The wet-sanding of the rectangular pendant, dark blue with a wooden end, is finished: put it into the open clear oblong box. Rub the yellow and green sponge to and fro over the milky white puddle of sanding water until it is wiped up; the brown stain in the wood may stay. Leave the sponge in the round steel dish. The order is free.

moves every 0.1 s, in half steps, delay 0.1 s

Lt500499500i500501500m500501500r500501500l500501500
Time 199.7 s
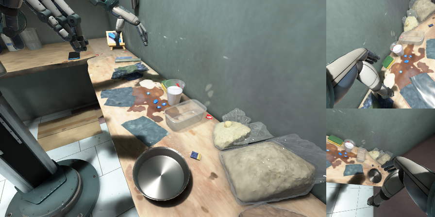C538 R449521322500600501600500504093t515490622i521603619m504605623r487605619l472601598e342456295 L469547413500600500400500496093t515510622i521397619m504395623r487394619l472398598e390458364

R492510488500502500500 L511514500500498500500t500495500i500504501m500505500r500505500l500503502
R480524470500506500500 L530536502500492500500r500505500
R469538450500512500500 L549558503500488500500t500495500m500505500r500505500
R461552434500514500500 L561574504500484500500t500496500m500504500r500504500l500502501
R455558427500516500500 L568584504500482500500l500503501
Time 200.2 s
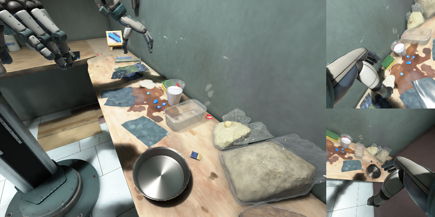C538 R443527314501600500600499498093t515490622i521603619m504605623r487605619l472601598e339455294 L476557414500600499401499490089t515504622i521400620m504401623r488401620l472401600e398461365

R453558426500516500500 L570586503503482499500t500499500i500497499m500501500l500502501
R459550437500514500500 L570584503503484499500t500489500i500505501m500504500
R469538455499512502500 L570582503501484498500t500499500i500504501m500501500
R483522473 L561572504501484498500t500502500
R493508491 L546556504501488498500
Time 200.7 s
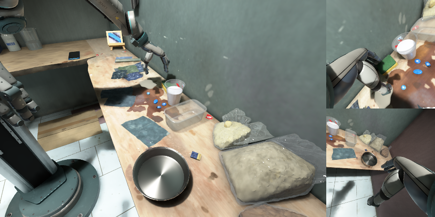C538 R433541298501600500599499485093t515490622i521603619m504605623r487605619l472601598e332452294 L495580414499600500403499474079t515498622i521404621m504404623r488403620l472404601e419477366

L528532501m500499500
R498500499500500500500 L511512500501496498500
L503500499501498498500
R500500500
hold
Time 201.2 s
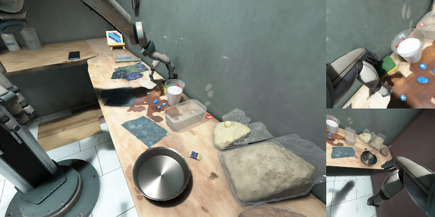C538 R432541297500600500599500485093t515490622i521603619m504605623r487605619l472601598e331452294 L500586414500600500405500470084t515502622i521404621m504403623r488403620l472404601e425484367

hold
L502516501
L503532499
L504538500
L505534498
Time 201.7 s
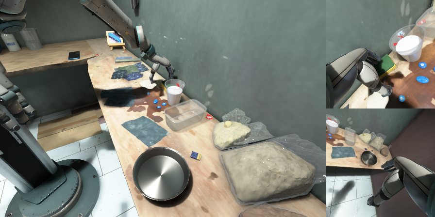C538 R432541297500600500599500485093t515490622i521603619m504605623r487605619l472601598e331452294 L501591414500600500405500470084t515502622i521404621m504403623r488403620l472404601e428489366

L503520499
hold
hold
hold
hold
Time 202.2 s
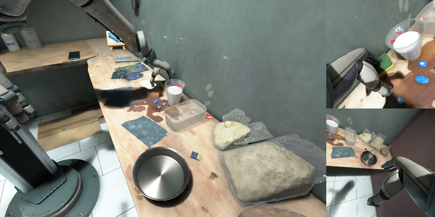C538 R432541297500600500599500485093t515490622i521603619m504605623r487605619l472601598e331452294 L501594414500600500405500470084t515502622i521404621m504403623r488403620l472404601e428491366

L500502500
L500506500
L500508500
L500506500
L496504498
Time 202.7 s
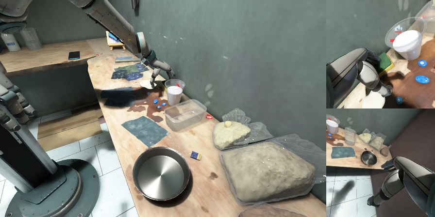C538 R432541297500600500599500485093t515490622i521603619m504605623r487605619l472601598e331452294 L501595414500600500405500470084t515502622i521404621m504403623r488403620l472404601e429492366

L491504496
L483504495
L473504491
L468504489
L466504488
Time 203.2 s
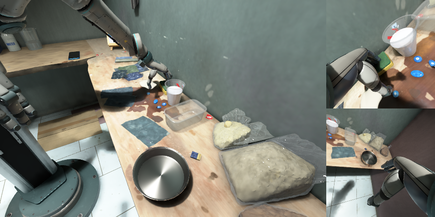C538 R432541297500600500599500485093t515490622i521603619m504605623r487605619l472601598e331452294 L496596412500600500405500470085t515502622i521404621m504401623r488403620l472404601e427492361

L471504492m500502500
L479504493
L486502496
L494502498m500503501
Lm500504501
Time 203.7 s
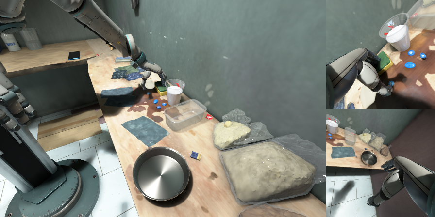C538 R432541297500600500599500485093t515490622i521603619m504605623r487605619l472601598e331452294 L491596411500600500405500470085t515502622i521403621m504401623r488403620l472404601e424492357

hold
hold
L502490501
L507478503i500502500m500504500
L522480509500498500500i500501501m500502500
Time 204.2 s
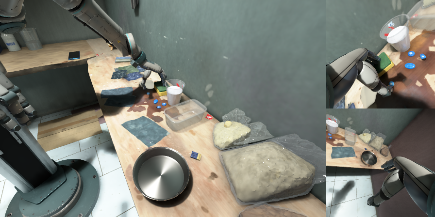C538 R432541297500600500599500485093t515490622i521603619m504605623r487605619l472601598e331452294 L491595411500600500405500470083t515502622i521404621m504404623r488403620l472404601e424491358

L536488513500496500500i500500501m500499500
L542498513500496500500i500499500m500498500
L538506512500496500500m500498500
L523518507
L510528502
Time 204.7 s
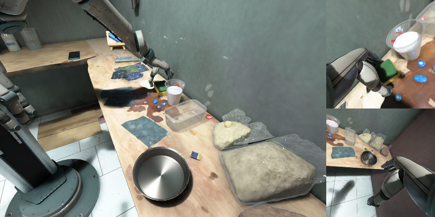C538 R432541297500600500599500485093t515490622i521603619m504605623r487605619l472601598e331452294 L500593414500600500406500467084t515502622i521404621m504404623r488403620l472404601e427489366

L502532501
L500526500
L500516500
hold
hold
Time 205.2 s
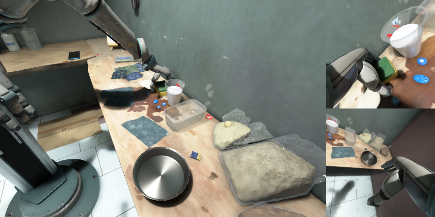C538 R432541297500600500599500485093t515490622i521603619m504605623r487605619l472601598e331452294 L501600414500600500406500467084t515502622i521404621m504403623r488403620l472404601e430495365

Lt500495500i500506501m500505500r500505500l500503501
Lt500489500i500511502m500511500r500511500l500508503
Lt500489500m500511500r500511500l500507503
Lt500490500i500509501m500511500r500511500
Lt500493500i500505500m500505500r500504500l500506502
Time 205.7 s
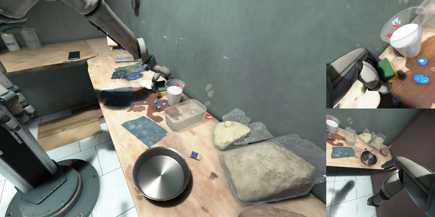C538 R432541297500600500599500485093t515490622i521603619m504605623r487605619l472601598e331452294 L501600414500600500406500467062t515492622i521415623m504415623r488415620l472411604e430495365

Lt500493500m500506500r500504500l500508502
Li500503500r500504500l500503501
Lt500498499i500504500l500502500
Lt500497499m500503499l500501500
Lt499496500
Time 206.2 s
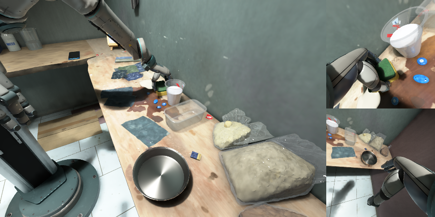C538 R432541297500600500599500485093t515490622i521603619m504605623r487605619l472601598e331452294 L501600414500600500406500467056t516489622i521419623m504419623r488419620l472417606e430495365

Lt499495500l500498500
Lt500491499i500504500m500504499r500506500l500506501
Lt501483497i500509500m500506499
Lt501476495i500512499m500508499r500506500
Lt501479496m500507499l500503501
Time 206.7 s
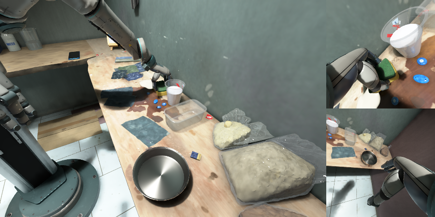C538 R432541297500600500599500485093t515490622i521603619m504605623r487605619l472601598e331452294 L501600414500600500406500467044t516481621i521424623m504422623r487423620l472423607e430495365

Lt500486497m500506499r500505499l500503501
Lt499494499i500504500r500505499l500503501
Lt499496500m500505500r500507500l500505500
Lt499497500i500503500
Lt499497500l500503500
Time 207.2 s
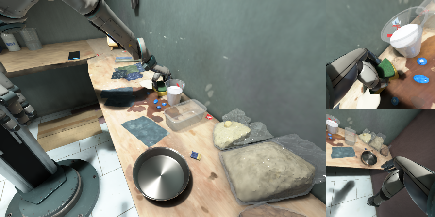C538 R432541297500600500599500485093t515490622i521603619m504605623r487605619l472601598e331452294 L501600414500600500406500467040t516480622i521425623m504425623r487427620l472428608e430495365

Lr500505499l500502500
Lt499496499i500502500
Lt499496499
L499486502m500502500e495492496
L496464505
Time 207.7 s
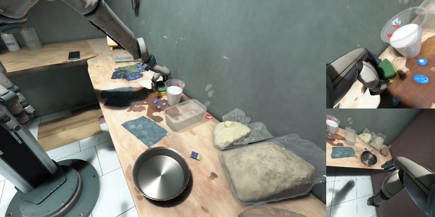C538 R432541297500600500599500485093t515490622i521603619m504605623r487605619l472601598e331452294 L501599414500600500406500467045t516485622i521425623m504426623r487430620l472430608e430494365

L477462523t499494500i500502500
L452476547
L437492563
L435500566t499494499
L449510555
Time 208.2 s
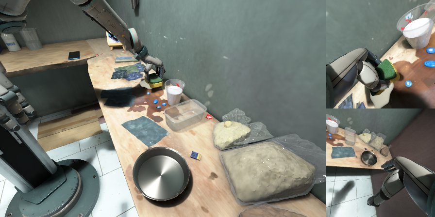C538 R432541297500600500599500485093t515490622i521603619m504605623r487605619l472601598e331452294 L490593425500600500406500467046t516487623i521425623m504426623r487430620l472430608e428490366

L466522535
L482530518
L492532508
L500524500
hold
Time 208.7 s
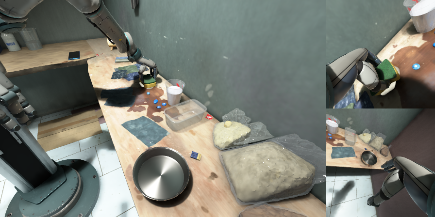C538 R432541297500600500599500485093t515490622i521603619m504605623r487605619l472601598e331452294 L484600432500600500406500467047t516487623i521425623m504426623r487430620l472430608e432495369

L498504499
hold
L500502500
L502502501
L511502511
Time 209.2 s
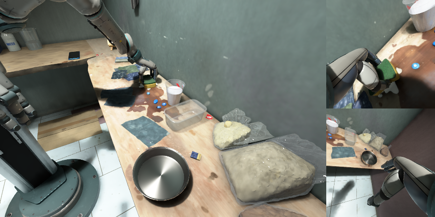C538 R432541297500600500599500485093t515490622i521603619m504605623r487605619l472601598e331452294 L484600432500600500406500467046t516487623i521425623m504426623r487430620l472430608e432496369

L525502523
L531502528
L531504530
L504504517
L470502498
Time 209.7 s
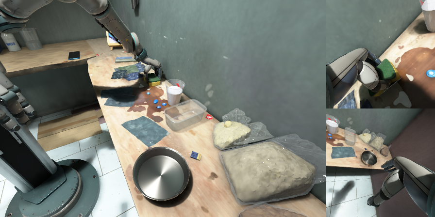C538 R432541297500600500599500485093t515490622i521603619m504605623r487605619l472601598e331452294 L489601438500600500406500467046t517487623i521425623m504426623r487430620l472430608e435497376

L446502488
L433502485
L435504484
L445504486
L479504498
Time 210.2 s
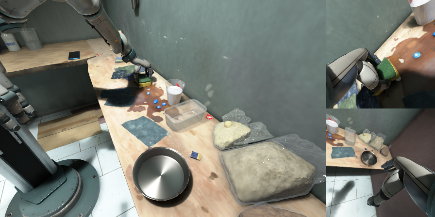C538 R432541297500600500599500485093t515490622i521603619m504605623r487605619l472601598e331452294 L474601435500600500406500467046t517486622i521425623m504426623r487430620l472430608e432496369

L520504510
L549504518
L562504522
L560504523
L551502519
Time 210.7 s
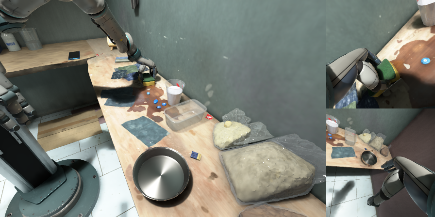C538 R432541297500600500599500485093t515490622i521603619m504605623r487605619l472601598e331452294 L485601439500600500406500467046t517487623i521425623m504427623r487431620l472430608e435496377

L519502501i500501500
L480504481
L455502468
L443502461
L443504461
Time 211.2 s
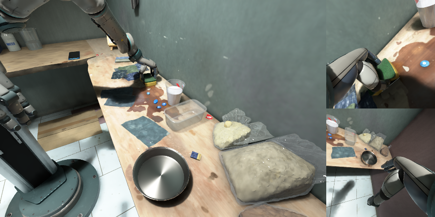C538 R432541297500600500599500485093t515490622i521603619m504605623r487605619l472601598e331452294 L481601435500600500406500467046t516486622i521424623m504426623r487430620l472430608e433495372

L451504467
L487504479
L530504491
L562504498
L577504498
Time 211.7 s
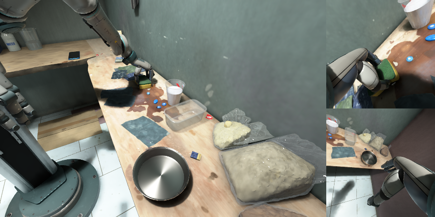C538 R432541297500600500599500485093t515490622i521603619m504605623r487605619l472601598e331452294 L482601430500600500406500467046t516487623i521425623m504427623r487430620l472430608e432494370

L575504497
L562504498
L523502492
L478502484
L447502476
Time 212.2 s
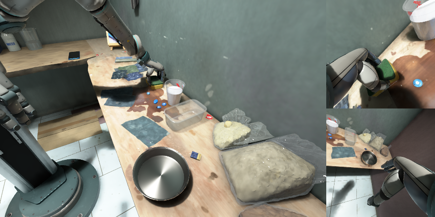C538 R432541297500600500599500485093t515490622i521603619m504605623r487605619l472601598e331452294 L493601429500600500406500467046t516487623i521425623m504427623r487430620l472430608e433493375

L431504473
L430504475
L441504480
L477506497
L520506515
